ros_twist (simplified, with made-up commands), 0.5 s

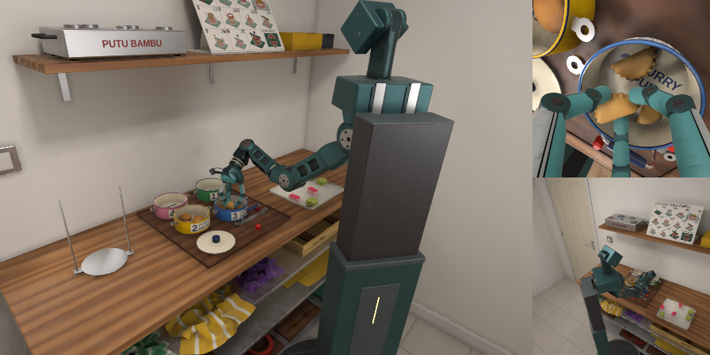R 432 356 72, -22 14 -97, 53 -81 -24, 28, tips 0 -23 152, 16 9 152, -22 13 153. Base. Camera -792 465 760, 89 -19 -42, -19 -98 4

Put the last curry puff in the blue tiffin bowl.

twist: {linear: {x: 0.000, y: 0.001, z: -0.052}, angular: {x: 0.00, y: 0.00, z: 0.00}}
gripper: {position: 0.030}
thumb: {thumb_x: 0.000, thumb_y: -0.008, thumb_z: 0.002}
index: {index_x: 0.008, index_y: 0.004, index_z: 0.004}
middle: {middle_x: -0.014, middle_y: 0.005, middle_z: 0.004}
cmd_vel: {linear: {x: 0.000, y: 0.000}, angular: {z: 0.000}}
